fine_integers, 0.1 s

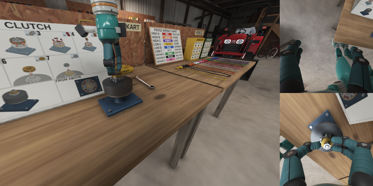R 436 -221 117, 0 -1 -100, 75 -67 1, 23, tips 0 -21 129, 12 19 130, -12 20 130. L 445 356 427, 0 0 -100, 0 -100 0, 126, tips 0 75 145, 12 -74 147, -12 -74 147. Base. Head -46 30. Camera 171 -65 212, 60 -62 -50, -72 -70 0
43631,-22108,11684,28576,12816,-86,2346,0,-2113,12887,1152,1882,12999,-1152,2004,13018,44471,35576,42654,31371,7,38,12610,0,7514,14544,1151,-7408,14653,-1152,-7408,14653,0,0,0,-8007,5187

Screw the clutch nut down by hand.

43435,-22033,11638,24674,19335,-56,2362,0,-2116,12896,1152,1961,13045,-1151,2052,13046,44466,35554,42649,31372,5,40,12610,0,7514,14544,1152,-7408,14653,-1151,-7408,14653,2,17,0,-8002,5185
